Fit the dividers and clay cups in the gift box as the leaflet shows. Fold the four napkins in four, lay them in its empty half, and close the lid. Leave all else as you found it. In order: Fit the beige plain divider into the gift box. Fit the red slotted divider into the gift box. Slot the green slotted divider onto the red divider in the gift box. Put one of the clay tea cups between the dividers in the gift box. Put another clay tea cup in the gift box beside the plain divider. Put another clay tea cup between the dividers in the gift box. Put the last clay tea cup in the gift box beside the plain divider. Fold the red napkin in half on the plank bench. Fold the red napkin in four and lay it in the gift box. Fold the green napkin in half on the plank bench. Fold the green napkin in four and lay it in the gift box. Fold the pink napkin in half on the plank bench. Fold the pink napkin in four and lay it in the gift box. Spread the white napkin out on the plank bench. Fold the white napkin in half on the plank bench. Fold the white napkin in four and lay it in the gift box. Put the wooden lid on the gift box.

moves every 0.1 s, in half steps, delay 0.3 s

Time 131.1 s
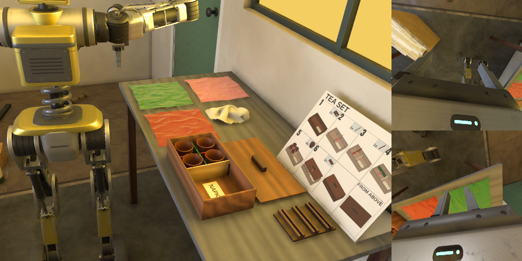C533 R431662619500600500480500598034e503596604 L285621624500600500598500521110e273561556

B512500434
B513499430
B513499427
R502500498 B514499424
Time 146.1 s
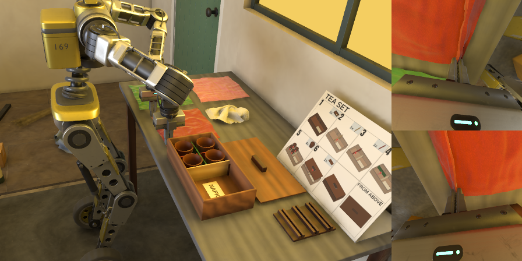C533 R489705539500600501594500535002e495615476 L469705590500600500406500465002e466622656

R521466507 L520464509e502472507
R525466508 L524466510e502470507
R528468510 L528468510
R530472510 L532472511
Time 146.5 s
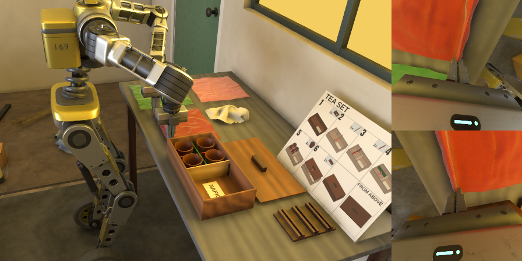C533 R491700539500600501594500535002e494612475 L472700591500600500406500465002e466618657

R534476512 L533476514
R538480513 L537480515
R538484513e513484517 L537484515
R540488514e514486520 L539490516500500500500
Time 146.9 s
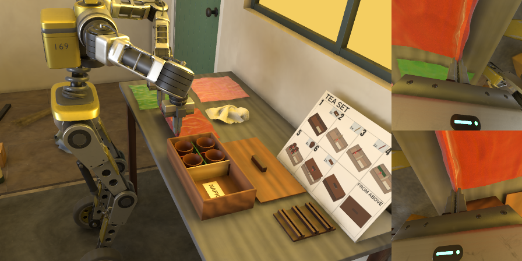C533 R497693542500600501594500535002e495609475 L478693593500600500406500465002e466613659

R542492514 L541494516
R542498514 L541498516
R540504512 L539502516
R540510514 L539508516
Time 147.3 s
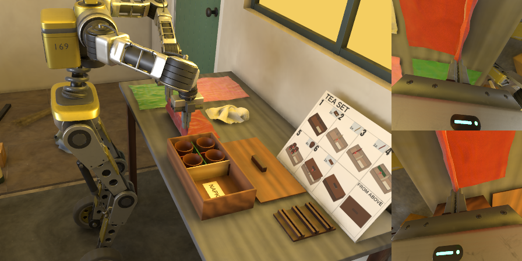C533 R505689545500600501594500535002e498606478 L486689596500600500406500465002e466610661

R540512514 L537514515
R535514510 L533516514e502506494
R529514508 L528514510e502504494
R520512505 L518512508e501502496
